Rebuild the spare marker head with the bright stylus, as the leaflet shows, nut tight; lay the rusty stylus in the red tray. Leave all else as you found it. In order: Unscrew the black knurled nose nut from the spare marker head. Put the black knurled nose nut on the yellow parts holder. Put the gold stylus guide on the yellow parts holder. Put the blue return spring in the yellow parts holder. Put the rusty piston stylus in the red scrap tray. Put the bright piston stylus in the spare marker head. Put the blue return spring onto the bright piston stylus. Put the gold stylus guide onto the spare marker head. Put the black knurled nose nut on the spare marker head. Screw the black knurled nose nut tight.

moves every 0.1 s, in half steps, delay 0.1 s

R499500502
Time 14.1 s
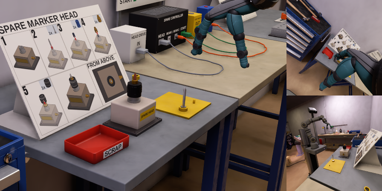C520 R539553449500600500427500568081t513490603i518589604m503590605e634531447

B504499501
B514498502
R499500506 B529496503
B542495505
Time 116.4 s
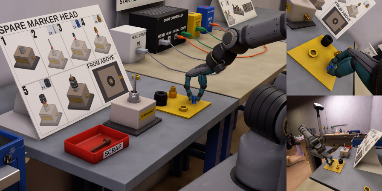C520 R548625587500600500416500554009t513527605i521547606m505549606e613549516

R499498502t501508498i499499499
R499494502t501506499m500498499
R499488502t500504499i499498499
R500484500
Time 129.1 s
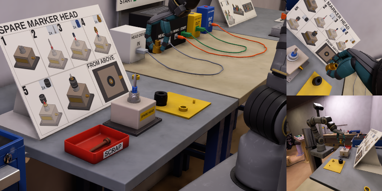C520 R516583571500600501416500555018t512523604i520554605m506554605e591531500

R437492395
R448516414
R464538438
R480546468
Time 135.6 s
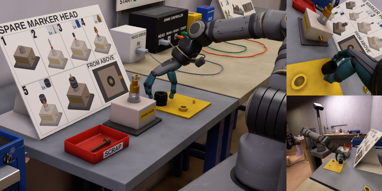C520 R523623583500600500400500496048t513509605i520570605m506570605e602557533

hold
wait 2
Rt500503500i500497500m500497500
Rt500505500i500495500m500495500
Rt500505500i500495500m500495500
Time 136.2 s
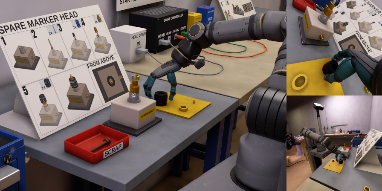C520 R523624582500600500400500496046t513510605i520568605m506569605e602558533

Rt500505500i500495500m500495500
Rt500504500i500495500m500495500
Rt500504500i500495500m500495500
Rt500504500i500495500m500495500
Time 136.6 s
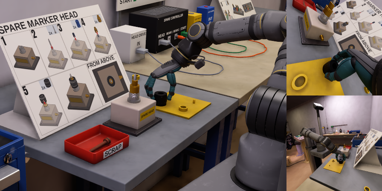C520 R523624582500600500400500496035t513515605i520562605m506563606e602558533

Rt500503500i500499500m500498500
Rt500509498i500497499m500496498
Rt501516496i499494498m500494497
Rt501517496i499493498m499493497
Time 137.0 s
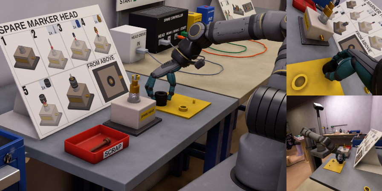C520 R523624582500600500400500496033t513516605i520561605m506561605e602558533

R499496502t501517496i499492498m499491497
R499490502
R500484500m500491498
R500478500500496500500i499492499
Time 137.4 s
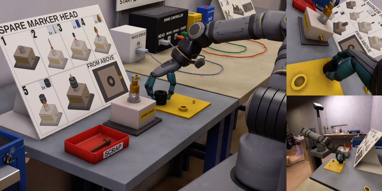C520 R523623583500600500400500496031t513517604i520561605m505561605e602558533

R500470500500482500500
R498458499500468500500
R496442495500456500500
R492424490500452500500
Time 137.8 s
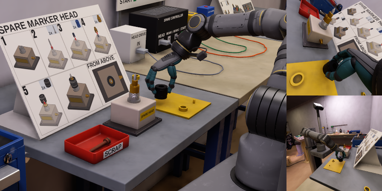C520 R523618582500600500401500484031t513517604i520560605m505561605e601558533

R486406477500452500500
R478392464500452500500
R470388447500452500500
R461390435500452500500
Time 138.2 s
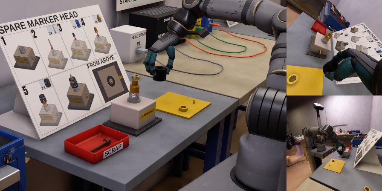C520 R520601578500600500410500456031t513517604i520560605m505561605e597558535

R454400423500452500500
R449412413500452500500
R443430404498452499500
R443450401498452499500
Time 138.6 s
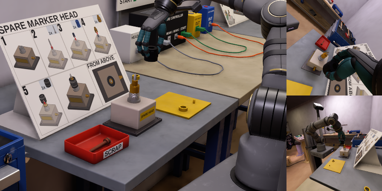C520 R512584564500600500427500432031t513517604i520560605m505561605e588554535

R448486411498452499500
R460520429500452500500
R475540458500452500500
R489542481500454500500
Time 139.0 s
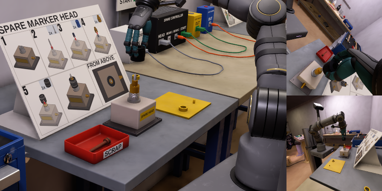C520 R504582549500600500450500413031t513517604i520560605m505561605e580553535

R496534495499468502500e476516511
R500524500
hold
R502504501
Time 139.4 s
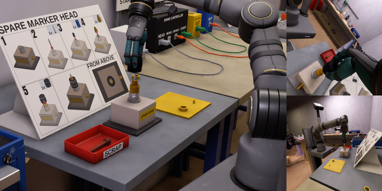C520 R503588548500600500466500406031t513517604i520560605m505561605e576556537

hold
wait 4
R502502501
R501506503
R501510503
